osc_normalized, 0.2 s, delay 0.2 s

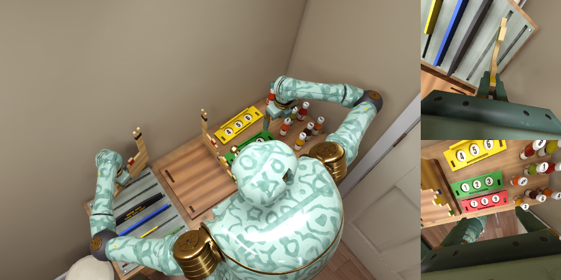R 348 -330 1031, 0 1 -100, -1 -100 -1, 104. L 522 316 916, 4 2 -100, 93 36 5, 9. Base. Camera -114 298 2168, 41 -27 -87, -56 -83 -1

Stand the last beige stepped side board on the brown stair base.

[0.000, 0.000, 0.000, 0.000, 0.000, 0.000, -0.89, -0.121, -0.157, 0.038, 0.004, 0.002, 0.219, 1.00, 0.000, 0.000, 0.000]
